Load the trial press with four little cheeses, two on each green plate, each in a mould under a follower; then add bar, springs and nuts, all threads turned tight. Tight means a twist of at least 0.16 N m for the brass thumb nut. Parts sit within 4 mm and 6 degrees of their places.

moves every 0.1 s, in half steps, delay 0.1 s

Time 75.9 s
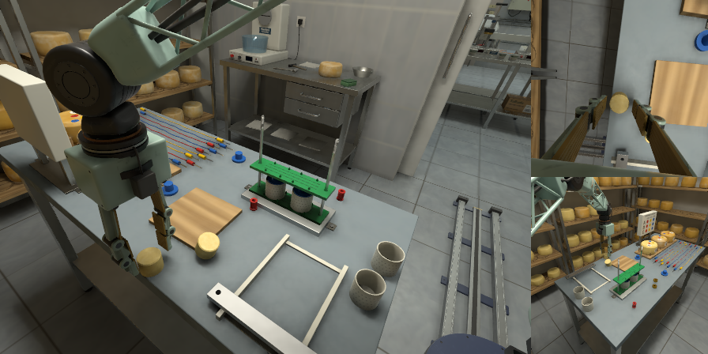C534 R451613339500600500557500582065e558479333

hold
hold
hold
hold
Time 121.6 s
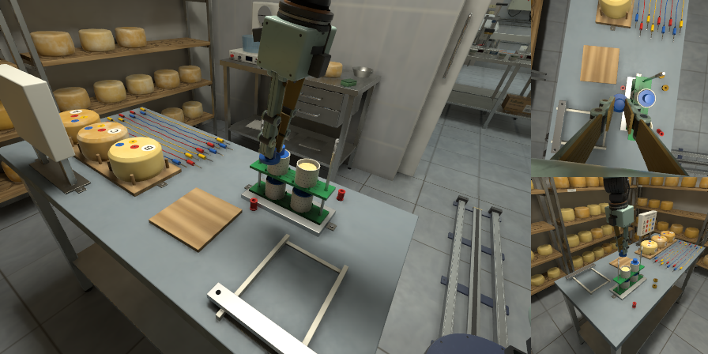C534 R518570382486599508557501582025e617408351

R593506529
R568510521
R543512515
R519512508
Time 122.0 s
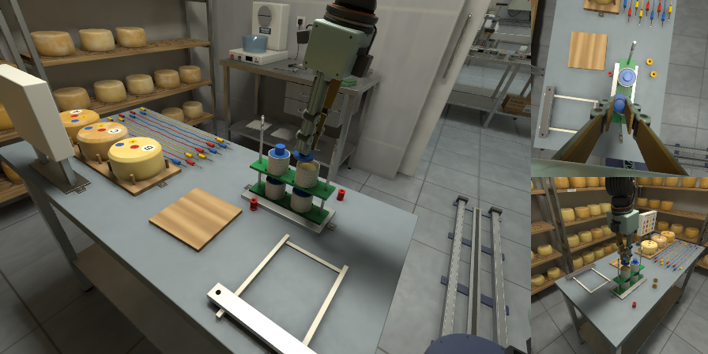C534 R534571387486599507557502582025e624403354

R505512503
hold
hold
hold
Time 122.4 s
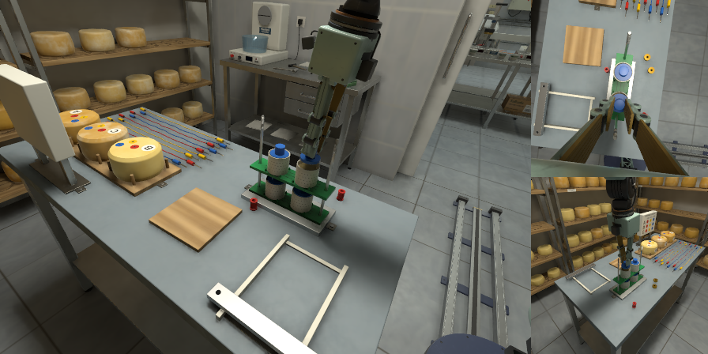C534 R537573388488599508557500582025e623404354

hold
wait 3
R500502500
R500504500
R500510500
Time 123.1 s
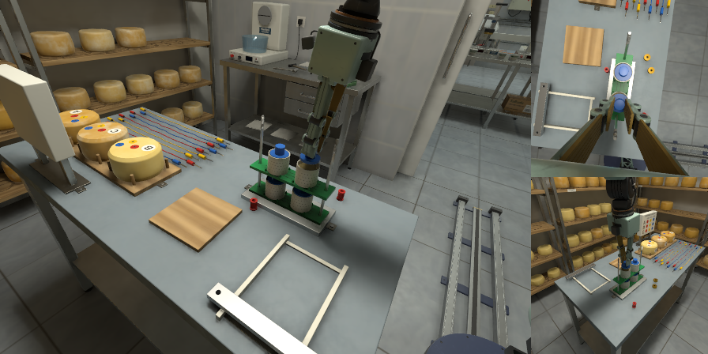C534 R537573388488599508557501582025e623404355

R500516500
R498522501
R498520501
R500516500
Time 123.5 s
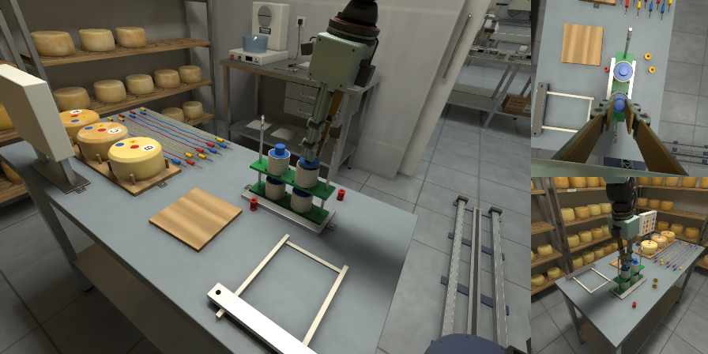C534 R537577388488599508557501582025e621406355

R500510500
hold
R500502500500500500511
hold
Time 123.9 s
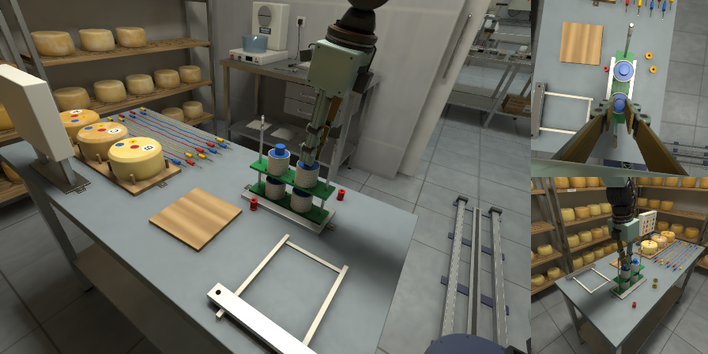C534 R537579388488599508557501582025e620406356

hold
hold
hold
hold
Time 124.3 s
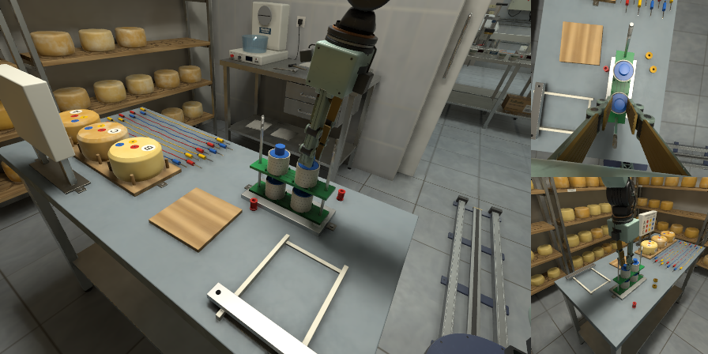C534 R537579388488599508557501582036e620406356

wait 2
R500488500
R500472500500500500514
R499452496
R497442490499500498500
R490450472497500497500
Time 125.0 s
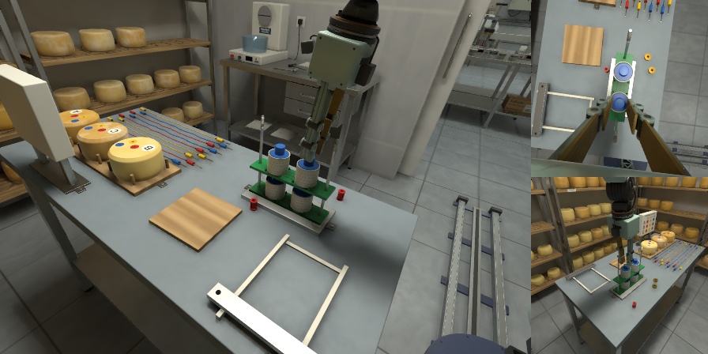C534 R537574388488599508557501582038e623404354

R483474453497500495500
R471510431
R467536414497500497500
R464552404497500497500
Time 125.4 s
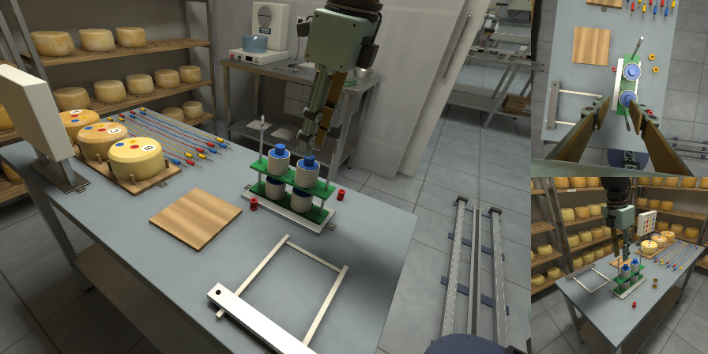C534 R533568379490599506557500582050e624403349

R464556404497500497500
R464554404495500497500
R464554404495500497500
R466556403495500497500
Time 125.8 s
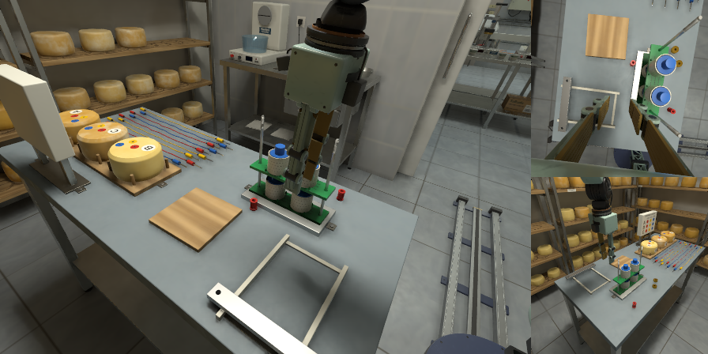C534 R526579359494600505557499582050e612409341

R466554401496498499500
R466554403494498500500
R465554406494500500500
R465554406496500499500
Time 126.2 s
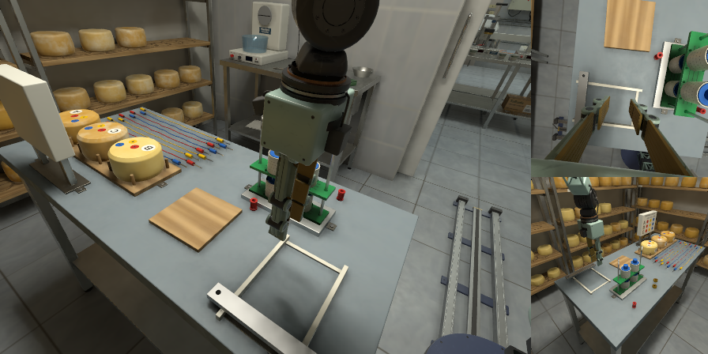C534 R519590338497600504557499582050e601418331

R466554403495500497500
R465554408
R468552417494500500500
R477544436
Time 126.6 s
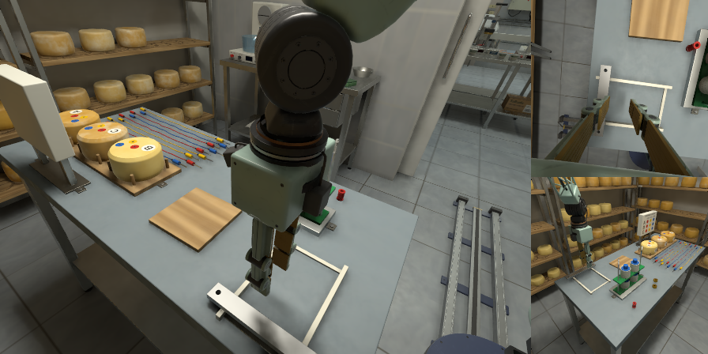C534 R511603317500600502557498582050e588431317

R484534457
R492522477496500501500
R498512492
R500506500
